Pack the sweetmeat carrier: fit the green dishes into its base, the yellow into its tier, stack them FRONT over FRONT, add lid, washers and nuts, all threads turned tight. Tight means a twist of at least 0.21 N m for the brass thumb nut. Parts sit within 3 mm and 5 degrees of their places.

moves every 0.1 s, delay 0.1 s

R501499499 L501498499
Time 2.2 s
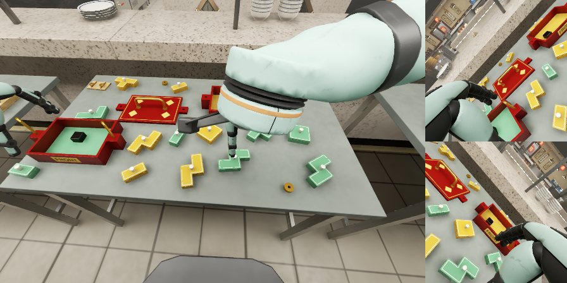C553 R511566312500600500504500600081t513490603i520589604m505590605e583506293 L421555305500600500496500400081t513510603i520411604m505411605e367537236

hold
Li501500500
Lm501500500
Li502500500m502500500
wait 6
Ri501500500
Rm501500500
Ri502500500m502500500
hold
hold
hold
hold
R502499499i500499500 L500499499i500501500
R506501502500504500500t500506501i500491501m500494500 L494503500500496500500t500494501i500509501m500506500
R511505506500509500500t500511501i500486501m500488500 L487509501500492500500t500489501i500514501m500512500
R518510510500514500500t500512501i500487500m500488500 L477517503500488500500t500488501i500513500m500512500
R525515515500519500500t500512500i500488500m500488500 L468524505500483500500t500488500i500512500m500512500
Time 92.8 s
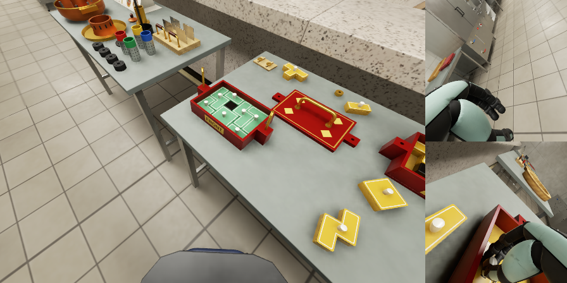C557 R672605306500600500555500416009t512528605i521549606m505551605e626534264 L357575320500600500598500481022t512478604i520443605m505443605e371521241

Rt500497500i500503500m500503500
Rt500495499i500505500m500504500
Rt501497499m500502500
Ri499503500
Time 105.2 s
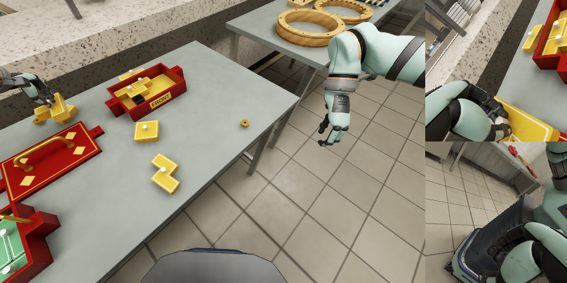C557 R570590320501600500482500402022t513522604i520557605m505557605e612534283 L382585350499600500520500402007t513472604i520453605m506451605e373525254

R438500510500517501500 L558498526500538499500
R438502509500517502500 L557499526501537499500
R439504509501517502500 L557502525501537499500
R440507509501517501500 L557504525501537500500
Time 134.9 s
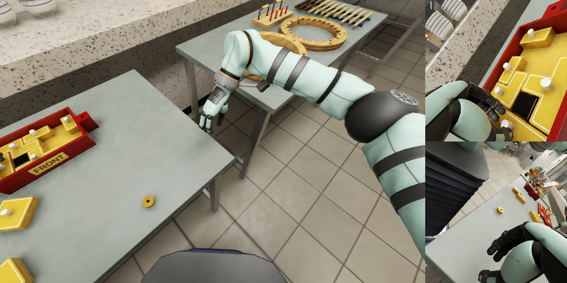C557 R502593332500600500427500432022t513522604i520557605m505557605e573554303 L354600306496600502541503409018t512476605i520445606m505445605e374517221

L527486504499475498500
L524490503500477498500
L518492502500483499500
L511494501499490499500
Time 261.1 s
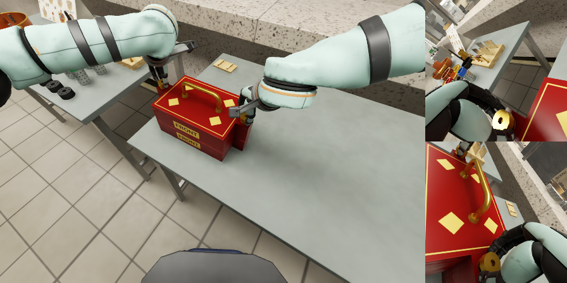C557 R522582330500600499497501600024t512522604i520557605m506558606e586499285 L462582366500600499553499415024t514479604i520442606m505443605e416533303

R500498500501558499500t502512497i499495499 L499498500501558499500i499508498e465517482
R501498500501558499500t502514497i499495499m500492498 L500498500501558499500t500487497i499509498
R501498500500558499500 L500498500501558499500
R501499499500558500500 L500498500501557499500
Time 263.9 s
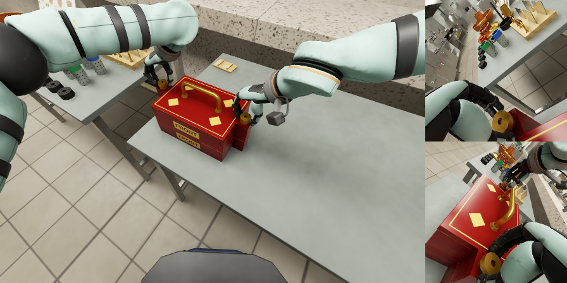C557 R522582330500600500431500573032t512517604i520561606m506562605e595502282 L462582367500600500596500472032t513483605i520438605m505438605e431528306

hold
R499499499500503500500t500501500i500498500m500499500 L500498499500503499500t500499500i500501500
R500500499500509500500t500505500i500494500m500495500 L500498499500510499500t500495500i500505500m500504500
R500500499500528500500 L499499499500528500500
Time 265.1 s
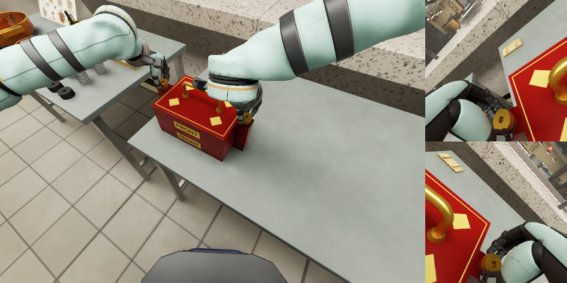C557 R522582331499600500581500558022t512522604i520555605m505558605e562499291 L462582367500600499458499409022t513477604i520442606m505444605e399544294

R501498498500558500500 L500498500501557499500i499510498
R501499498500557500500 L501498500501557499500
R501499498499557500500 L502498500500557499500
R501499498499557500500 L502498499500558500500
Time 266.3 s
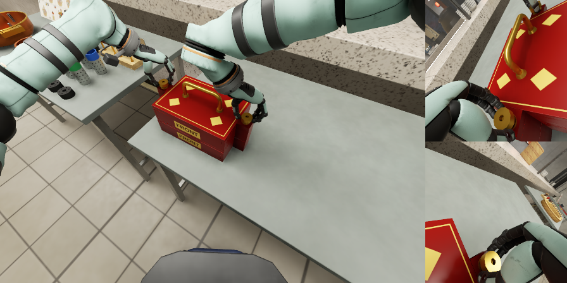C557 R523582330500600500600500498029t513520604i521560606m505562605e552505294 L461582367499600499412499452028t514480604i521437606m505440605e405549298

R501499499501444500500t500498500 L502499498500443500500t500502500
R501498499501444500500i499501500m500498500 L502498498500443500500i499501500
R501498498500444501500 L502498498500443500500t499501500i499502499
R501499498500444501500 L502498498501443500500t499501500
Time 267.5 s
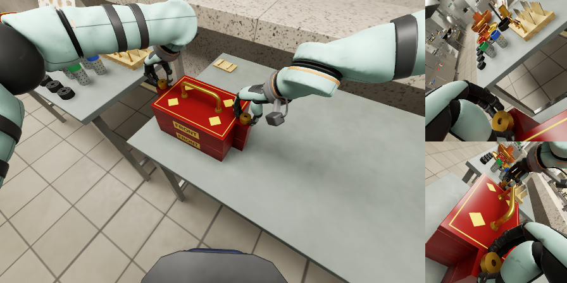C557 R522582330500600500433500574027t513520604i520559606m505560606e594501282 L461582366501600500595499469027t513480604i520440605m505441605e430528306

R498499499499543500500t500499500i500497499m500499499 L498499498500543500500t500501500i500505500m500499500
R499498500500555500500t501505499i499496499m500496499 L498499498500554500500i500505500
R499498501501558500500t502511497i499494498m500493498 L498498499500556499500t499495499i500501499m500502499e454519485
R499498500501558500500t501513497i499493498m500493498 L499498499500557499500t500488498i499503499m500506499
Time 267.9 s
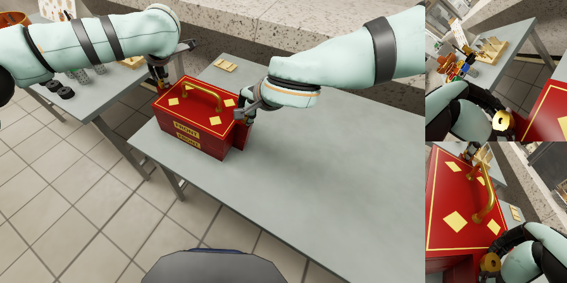C557 R522582330500600499490501599023t513521604i520556605m505558605e588500285 L461582366501600499558499419026t513481605i520443606m506441605e417533303

R500498500501558499500 L500498499501558499500t501485496i499506498m500508498
R501498500500559499500i499494499m500493498 L500498500501558499500i499508498
R501498500500559500500 L500498500501558499500t500487497i499509498m499507498
R501499499501558500500t502512497 L501498500501557499500
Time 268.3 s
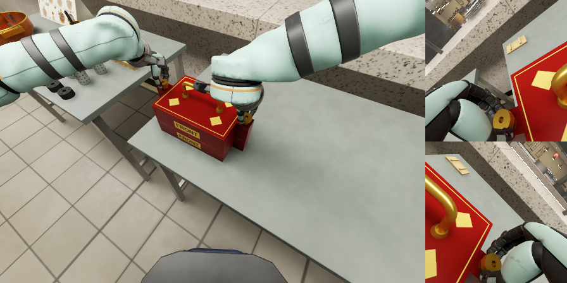C557 R523582331499600499570501571021t512522604i520555605m506558605e568498290 L462582367500600498475499403022t514478604i520442605m506444605e401540295

R502499499500558499500i499494498 L501498500501557499500
R501498499500558499500 L500498500501557499500
R501499498500557500500 L501498500500557499500
R501499498500557500500 L501498500500558499500
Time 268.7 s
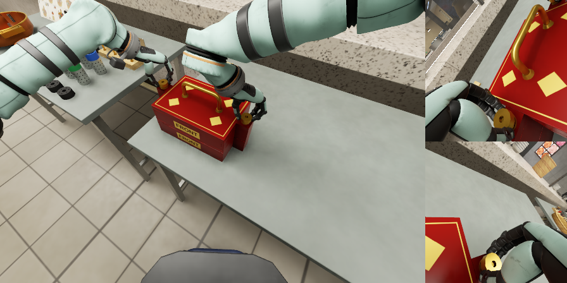C557 R523582331500600500600500491021t512523604i520555605m506558605e554504294 L461582367500600499410499456021t514477604i520442606m505445605e402548296

R501499498500556500500t502510498 L501498499501557499500t499490497m501505498
R500498498500537500500t500505499i499497499m500497499 L501498498501538499500t499495499i499504499m500502499
R500498498500510500500t499500500i499500500m500501500 L501498498500512500500t500501500i500501500m499500500
R498499498500481500500t500499500i500501500 L499498497500483500500t500501500i500499500m499499500
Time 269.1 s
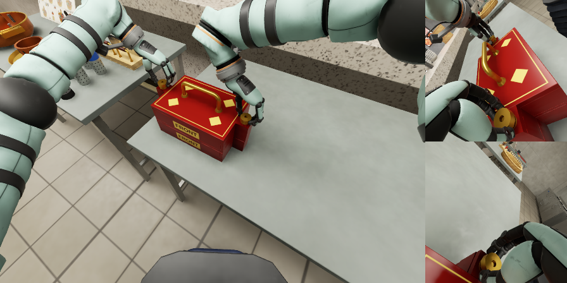C557 R523582330500600500574500433022t512522604i520555605m506558605e552512297 L461582367501600500402501520022t515478605i520441606m505445605e420548304

R498499498500458500500t500498500i500502500m500502500 L498498497500458501500t499501500i500498500m500498500
R498498498500446500500t500497500i500502500m500502500 L498498497500446500500t500502500i500497500m500497500
R500498499501443500500t500496500i500502500m500503500 L500498498500443499500t500504500i500496500m500496500
R501498499501443500500t500497500e518486494 L501499498500442499500
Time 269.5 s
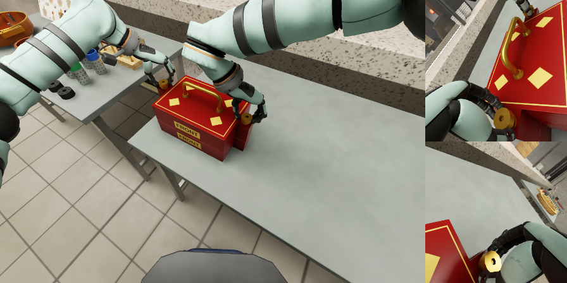C557 R523582331500600500600500490029t513520604i520560606m506562606e553507295 L461582367499600500409499458028t514480605i521438606m504441605e406549298

R501499499500443500500 L502499498500443500500m500498500e487486492
R501499499500444500500i500501500m500499500 L502498498500444500500t499501500i499501500m501499500
R501498499500444500500 L502498499500443499500t499501500i499502500
R501498498500444501500i500501500 L501498499500443499500
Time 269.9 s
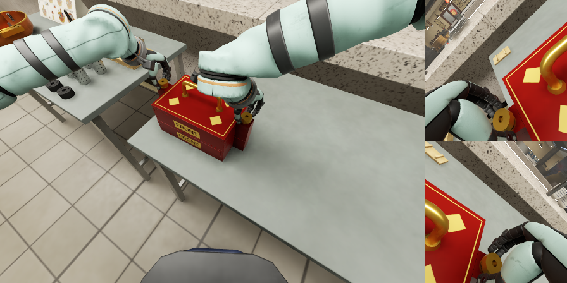C557 R522582330500600500571500571031t512518604i520561606m506562606e563500292 L461582367500600499473499404032t514482605i520436606m505439605e399543294

R501499497500444501500 L501498498500443500500
R502499498500444501500 L502498498500442501500t499500500
R502499499500445501500 L502498499499442501500
R502499499500446500500e540511488 L502498499499444501500
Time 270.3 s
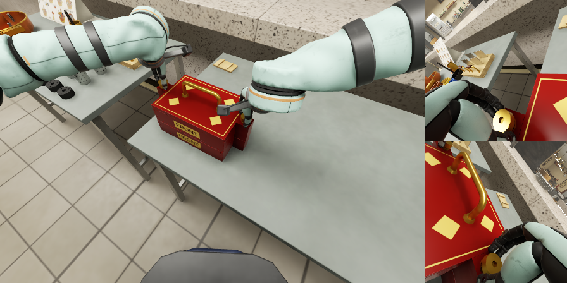C557 R522582330500600500480500598032t512517604i520561606m506562606e588501286 L461582367502600500566498425032t513483605i520438606m505439605e416534303

R502499499499448500500 L501497498499447502500
R501498500499461501500 L501496498500460501500
R500498501500482502500 L501497498500481501500
hold
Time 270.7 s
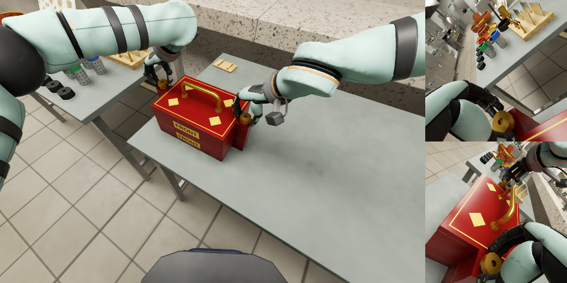C557 R522582330500600500430500572032t512517604i520561606m506562606e596503282 L462582366500600500596500472032t513483605i520438606m505439605e432528306

hold
hold
R501498499500504500500t500505500i500494500m500494500 L500498499500503500500t500495500i500507500m500505500
R501497499500510500500 L500498499500509500500
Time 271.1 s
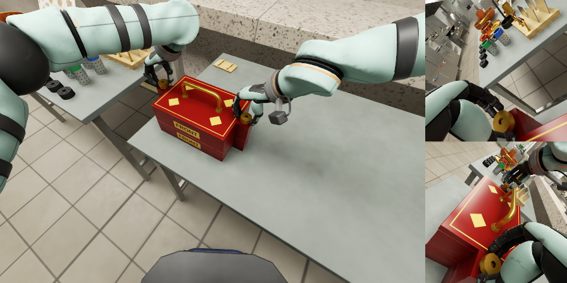C557 R522582330500600500431500572031t513518604i520561606m506561606e597503282 L462582366500600500596500472031t513483605i520438606m505439605e432528306

R500498499500528499500i500494500m500494500 L499499498500528499500t500495500i500508499m500505500
R499499499500547499500t501500500i500498499m499498499 L498499498500547499500t500499500i500503499m500501500
R497498499500556500500t501505499i499496499m499496498 L497498498501555499500t500495499i500505499m500503499
R498498499501557500500t502511497i499494498m499495497 L498499499501557499500t499489497i499507498m500505498
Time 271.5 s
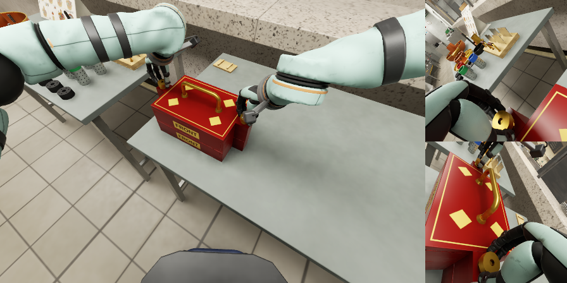C557 R522582330500600499476501597025t512520605i521557606m505557606e591501284 L462582366501600499569499428024t514480605i520443606m505443606e420532304

R499498500501557499500t503515496i499493498m500494497e447491513 L499499499500557500500t499485496i499509498m500506498
R500498500500558499500m500494498 L499498499500557500500m500505498
R500498500500558499500 L499498500501557499500
R500498500501557499500t502513497 L499498500501557499500
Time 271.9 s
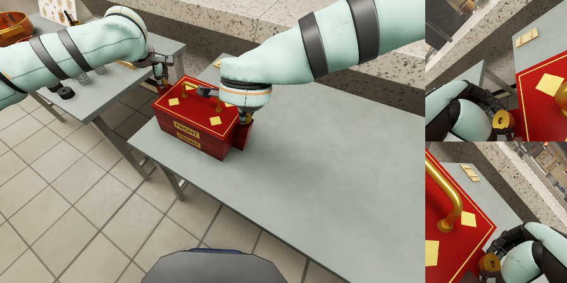C557 R523582330500600499559501581022t512522604i521555605m505557605e571498289 L462582366500600499489499401022t514478604i521444606m505443605e403541297

R501498499501557499500m500493498 L499498500501557499500t498487496
R501498499500558500500 L499498501500556499500
R501498499500558500500 L499498501500556499500
R501498499500557500500 L500498501500557499500
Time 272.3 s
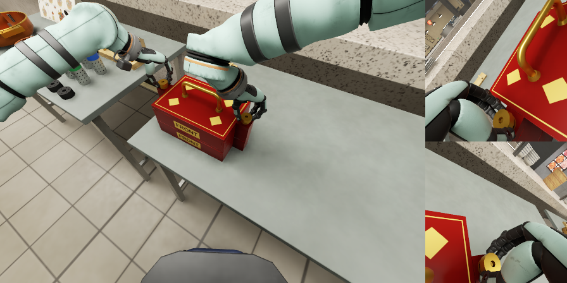C557 R523582331500600500600500506022t511522604i521555605m506557605e556503293 L461582367500600500417499444022t515478604i521443606m505443605e400548295

R501499498500556500500t503511497i499496499m499493498 L501498501500558499500
R501499498500552500500t503506499i499497500m500495499 L501498500500553499500t496491498i498508498m500504499
R500498498500529500500t501502500i499499500m500498500 L502498497500530500500t500498500i500504499m500501500
R499498497500502500500t501499500i500501500m500499499 L501498496500503501500t502502501i501501500m500498501
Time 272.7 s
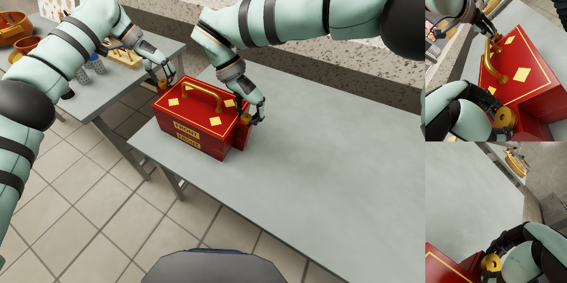C557 R523582330500600500575500434022t510522604i521554605m506559606e552511297 L461582367501600499402501519021t515477604i520441606m505446605e419548304

R498498496500474500500t501498500i500502500m499499499 L498498496500474501500t501502500i501499500m500496501
R497499497500452500500t501498500i500503500m499500499 L497498496500453500500t501502500i500498500m500496500
R498498497500443500500t500497500i500503500m500502500 L498498497500444500500t501502500i500498500m500496500e453500476
R500498498500442500500t500497500i500503500m500503500 L500498498500442500500t500503500i500497500m500496500
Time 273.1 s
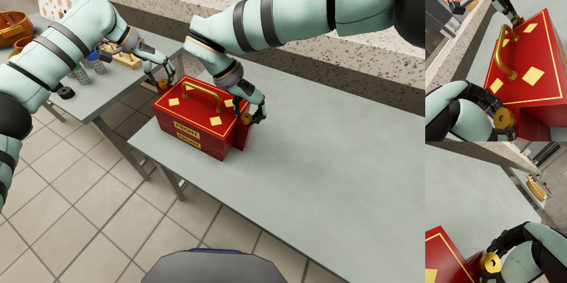C557 R523582330500600500597500474027t511520604i521558605m506560606e552508296 L461582367499600499404499473027t516480605i521439606m505441606e410550300

R501499500500442501500i500502499 L502499499500443499500i499498499m500497499
R501499500500443501500 L503499498501443499500m500499499
R501499499500444500500t501499500i500501500 L502498498501443500500t499501500
R501498498500444500500m500499499 L501497498500443499500t498501500i500501500
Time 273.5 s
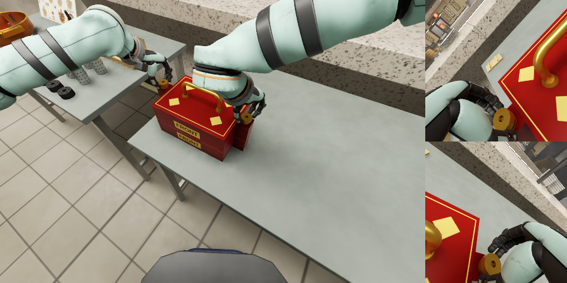C557 R523582331500600500581500559031t511518604i521560605m506563606e560499291 L461582367499600499459499409032t516482605i521437606m505438605e399543294

R501498497500444500500 L502498498500443499500i500501500m500501501
R501499498500444501500t501500500i499501500 L502498498500443500500t498501500
R501499499500444501500 L502498499500443501500i500501500
R502499498500444501500 L503498499499443501500
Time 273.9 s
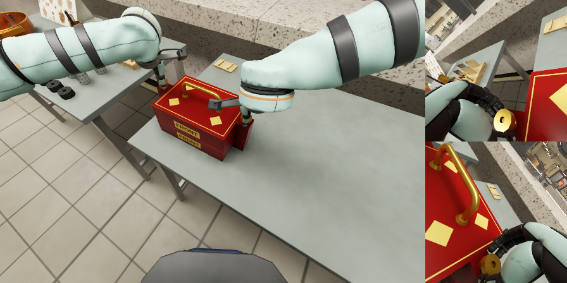C557 R522582330500600500507500600032t512517604i520561605m506561605e578497287 L461582367502600500544499410032t514483605i520437606m505439605e408536299

R503499498499446500500 L502498498499445501500
R502499499499450500500t501501500i500499500m500499500 L501497498499449501500t499498500i500503500m500502500
R501498500500470501500t500504500i500496500m500496500 L501497498500468501500t499495500i500506500m500506500
R500497501501494502500 L500498498500493501500
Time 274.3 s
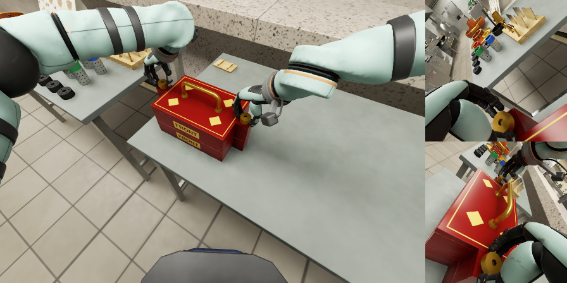C557 R522582329501600500435501576031t513518604i520561605m506561605e594501282 L461582367501600500594499466030t513482605i520440606m505440606e428529306

R499499500499519501500t500504500i500496500m500496500 L499499497500519500500t500495500i500506500m500506500
R498499499499540500500t500504500i500496500m500501500 L498499498500540499500t500500499i499506500m500500499
R497498499500550500500t501501500i500499500m500499500 L498499498500549499500t500496499i499503499m500503499
R498498500501552500500t501506499i499498500m499496499 L498499499500551500500t499490498i499504498m500504498
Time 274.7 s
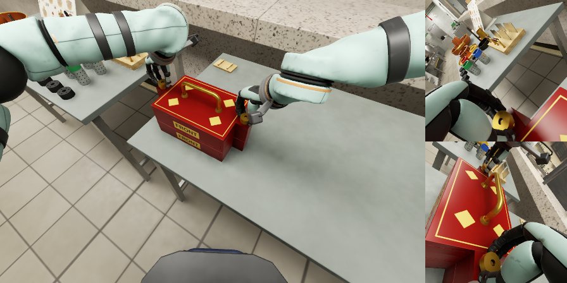C557 R522582330500600499467501594025t512521604i520557605m506560605e592501283 L461582367501600500576499434025t514481605i520444606m505443605e423531305

R500499501501552499500t501510497i499496499m499493498 L500498499500551500500t500485496i499507497m500507497
R501499501500552499500t502512497m499492498 L501498499501551499500i499508498m500505498
R501499500500552499500t503514497i499494499m500492498 L501498500501552499500t498486497i499509498e471514484
R502498499500551499500t502511497i500496499m500494498 L501498500500552500500t496487497
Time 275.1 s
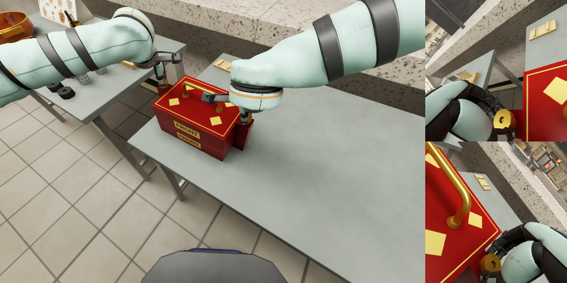C557 R522582330500600500544501590022t511522604i520555605m505558605e575498289 L461582367501600499508499400022t517478604i520442606m505446605e405539298

R502498499500551500500t503509498i500498499 L500498500500551500500t493487497
R502499499500552500500t505511497i499498499m499492497 L500498499501551500500
R502499498500551499500t507513497i499497499 L500498500501552500500t488487496
R501499499500550499500i499495499 L500498500500552499500
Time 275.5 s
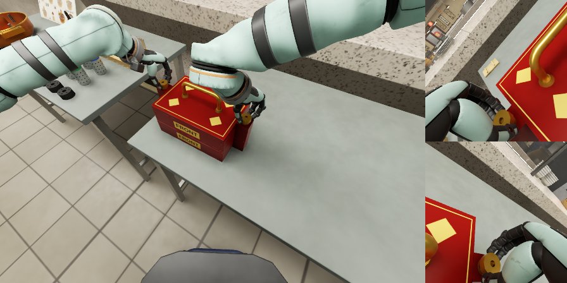C557 R523582330500600500595500532022t507522604i520556605m505557605e559501292 L461582367499600500435500424021t520478605i520443606m505446605e398544294

R501499500500551500500t510513497 L502499499499552499500t491490497m501503499
R502499499500550501500t509511498m500493498 L504499497500551500500t496492497i500508498m501502499
R501498496500531500500t501504499i499499500m500495499 L504498494500533500500t503500500i500504499m500499500
R501498495500507500500t495499499i500502500m500498499 L502497493500508500500t507506502i500499500m500496501
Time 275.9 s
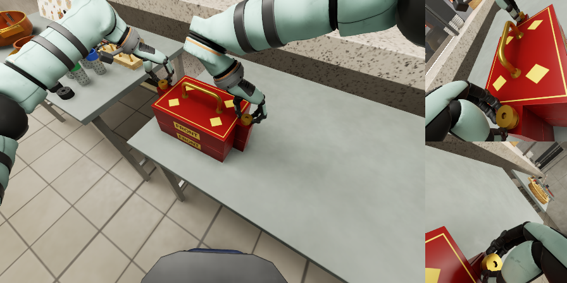C557 R523582330500600500591500459020t512524604i521553604m506560605e551508294 L461583367501600500401501489014t508473603i520442606m505449603e410549299

R499498494500480501500t493497500i500505501m500499500 L499496493500481501500t507506502i500497500m499496501
R498498496500458501500t494498500i500504500m500501500 L499497494499459501500t506505501i500497500m500496501
R499498498500448500500t497498500i500503500m500502500 L500498496499449501500t504503500i500497500m500497500
R501499500500445500500i500502500 L501499498499446500500t501504500i500496500m500497500
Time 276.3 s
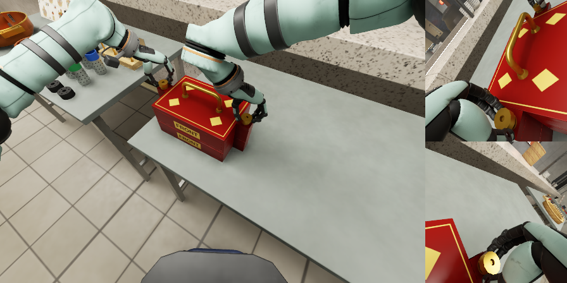C557 R523582330500600500600500499027t506521604i521560605m506561606e553505295 L461582367500600500413500450026t514479604i520438606m505442605e404549297

R501500501500446500500m500501500 L501500499500446500500i499496500
R501499500500447500500t502498500m499500500 L502500498500446500500i500498500
R501498498500447501500t504498500i499501500 L502499498500447500500t499501500i500501500m500498500
R501498497500449501500t505498501m500499500 L502498498500448500500t499501500i501503500
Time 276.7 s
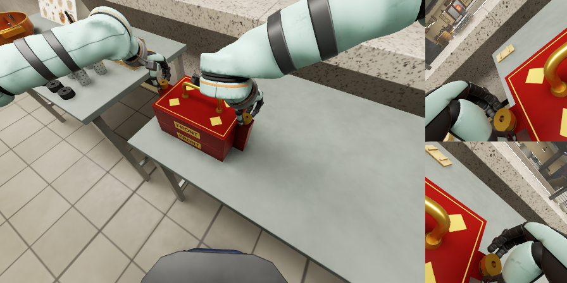C557 R522582331501600500568500573030t507518604i521561605m505562605e563498291 L461583367501600499477499403032t514482604i519435606m505440605e399541294

R501499498500466500500m501500500 L501497499501464501500
R501499499500487500500t503500500 Lm501499500
Rt502500500 Lt499500500
R499498499
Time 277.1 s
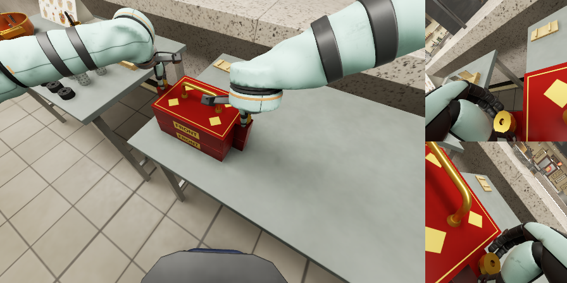C557 R522582330500600500532500595032t512517604i520561605m506562605e573497288 L461582367501600500519500402032t514483604i520437606m505439605e405537298

L500498498500500500500
hold
R501498499500500501500 L502499498499500501500i500501499
Rt500502500i500498500m500498500 Lt500498500i500504499m500501500
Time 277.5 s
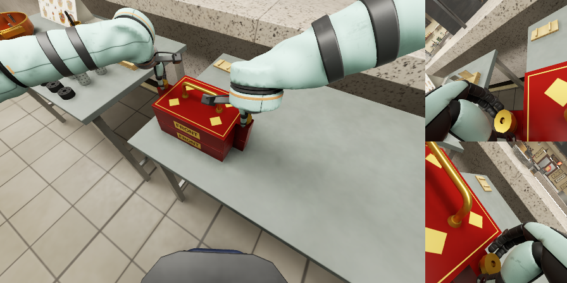C557 R522582330500600500533500594032t512517605i520561605m506562605e574497288 L461582367500600500519500402032t513483604i520438606m506438605e405537298

Rt500505500i500495500m500495500 Lt500495500i500506500m500504500
Rt500505500i500495500m500495500 Li500504500
Rt500505500i500495500m500495500 Lt500496500i500504500m500504500
Rt500499500i500495500m500500499 Lt500501500i499500500m500504500
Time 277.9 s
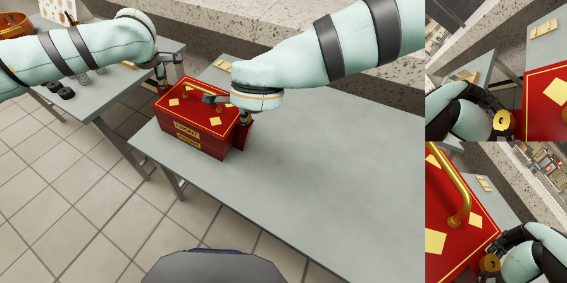C557 R522582330500600500533500594025t513520605i520557605m506559606e574497288 L461582367500600499519499402025t513480605i520442605m506442605e406537298

Rt500502500i500499500m500498499 Lm500504500
Rt501512497i499495499m499493498 Lt500499500i500501500m499500500
Rt502521493i498491497m499489496 Lt500492498i500504499m500502499
Rt501518495i499492498m499491497 Lt501487497i500507498m500504498
Rt501517495i499491497m500490497 Lt501486496i499507498m500506498
Lt501484496i499508498m500507498
R501498499500503500500 L501498499500502500500t501483496i499509498
